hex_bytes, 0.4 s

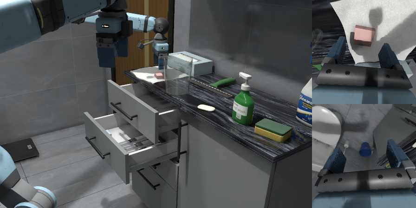R -106 214 796, 0 100 0, 23 0 97, 94. L 23 416 1425, 0 100 0, -25 0 97, 76. Camera 1331, 0 40 92, 100 -1 0

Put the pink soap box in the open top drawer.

8008008008008008000007DE8009CD800800800318
